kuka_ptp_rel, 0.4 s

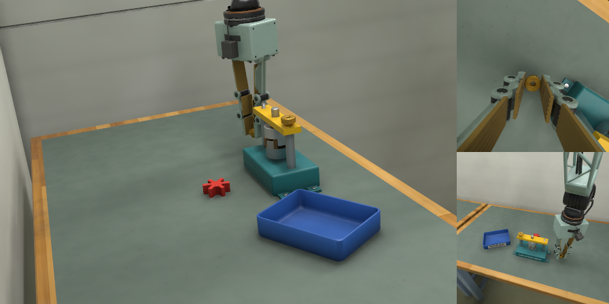R joints 18 44 103 0 34 -41, 770 -238 64, 0 0 -100, -40 92 0, 26. Torso joints 153. Camera 1197 1045 510, -25 -90 -35, -95 30 -10

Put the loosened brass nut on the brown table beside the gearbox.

PTP_REL {A1 0.21, A2 2.31, A3 0.07, A4 0.52, A5 -2.21, A6 23.45}
GRIP(41.8)
